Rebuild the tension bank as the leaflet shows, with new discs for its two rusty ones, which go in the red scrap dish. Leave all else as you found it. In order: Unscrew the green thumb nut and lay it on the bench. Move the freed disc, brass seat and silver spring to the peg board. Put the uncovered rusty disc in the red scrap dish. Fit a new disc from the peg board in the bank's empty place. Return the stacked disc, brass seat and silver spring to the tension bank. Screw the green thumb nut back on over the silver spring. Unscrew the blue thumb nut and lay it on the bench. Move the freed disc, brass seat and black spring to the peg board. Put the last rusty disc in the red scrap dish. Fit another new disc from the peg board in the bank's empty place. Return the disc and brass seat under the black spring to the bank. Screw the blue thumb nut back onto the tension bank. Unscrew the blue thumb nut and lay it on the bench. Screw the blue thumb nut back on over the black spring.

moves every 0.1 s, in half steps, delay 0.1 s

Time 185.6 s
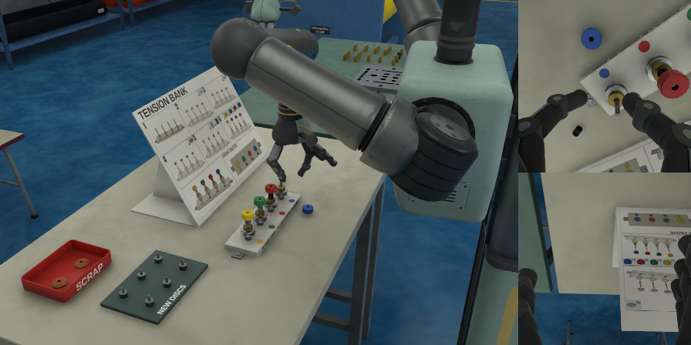C527 R504599623500600499469499405126t500425645i523574647m500574647r477574647e577527604 L520652540503600502419504442032t500526645i523398629m500476647r477402633e492560473

L533524473500412500500e503492499
L524528480500438500500e503496503
L517536485501474498500e498512506
L510528491
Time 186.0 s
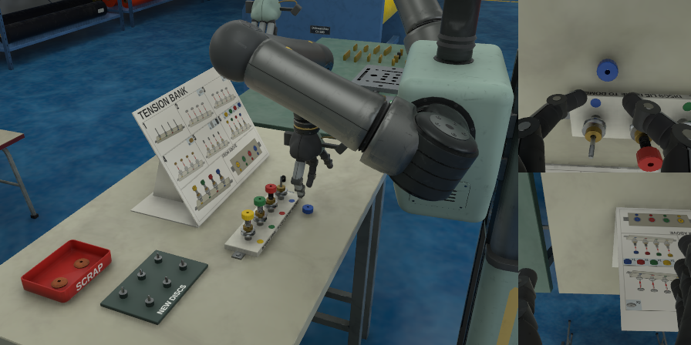C527 R504598623499600499469499405126t500425645i523574647m500574647r477574647e577527604 L526658535501600503458503409033t500526645i523397629m500476647r477402633e492559474

L505512493
hold
hold
L503516499
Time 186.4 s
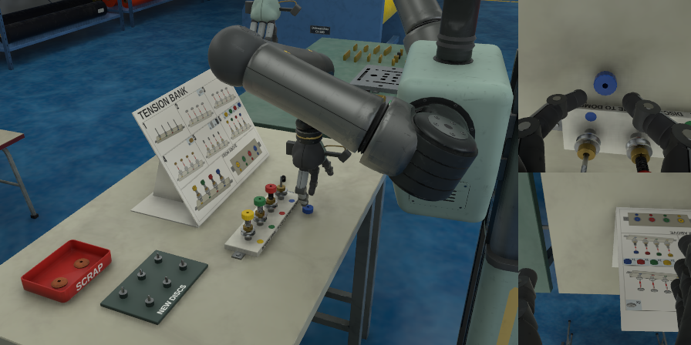C527 R504599623500600499469499405126t500425645i523574647m500574647r477574647e577527604 L527662534502600503460504408033t500526645i523397629m500476647r477402633e491561474

L503532499
L501538498500498500500
L501532498500496500500t500499500m500502500
L502518496t500495500m500505500
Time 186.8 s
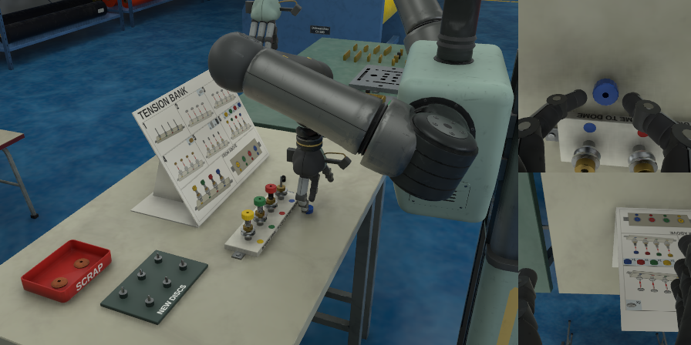C527 R504599623499600499469499405126t500425645i523574647m500574647r477574647e577527604 L528667535502600503460504408033t500526645i523397629m500476647r477402633e491565476

L503504497502502501500m500505500
L501498498502504501500t500495500m500505500
L501498498t500495500m500505500
Lt500495500m500505500
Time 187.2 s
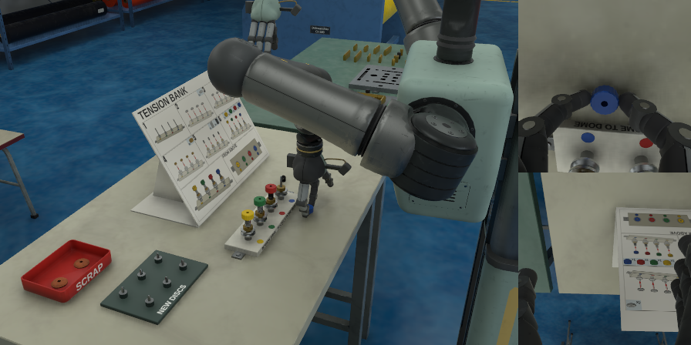C527 R504598623499600499469499405126t500425645i523574647m500574647r477574647e577527604 L528670535502600503460504408024t500522645i523397629m500480647r477402633e491567476

Lt500498499i500501501m500504498r500496496
L501494498t500497498i500505505m500507497r500499499
L501474498i500506505r500501501
L501450498t500495499i500506505m500508498r500502501
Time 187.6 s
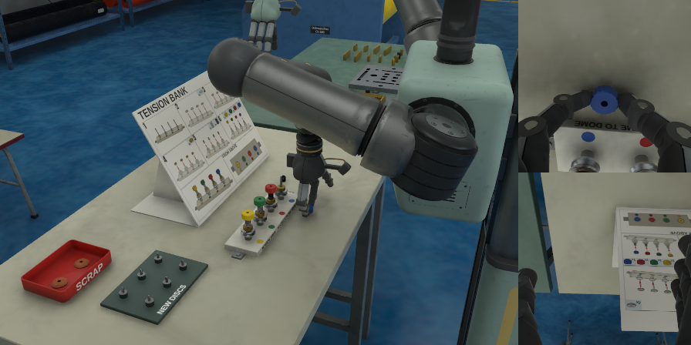C527 R504599623500600499469499405126t500425645i523574647m500574647r477574647e577527604 L528670535502600503460504409021t500521645i523399630m500482647r477403634e491567476

L496436500i500506505m500507498r500501501e510458487
L489434506500496500500i500506505r500501501
L479444513500472500500i500504503r500504503
L470456520498446499500i500501500r500502501
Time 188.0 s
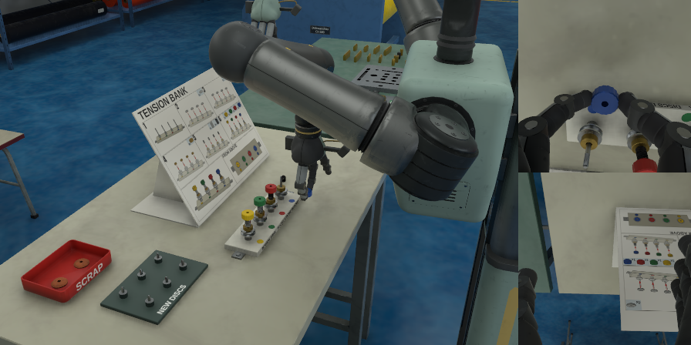C527 R504598623499600500469499405126t500425645i523574647m500574647r477574647e577527604 L526656536502600504464504407021t500521645i523407637m500482646r477405636e492558472

L463464526498426499500e514476504
L457468530500414500500r500501501e517474507
L458472528501414503500r500504503e510490508
L465482522499424502500r500503502e504506512
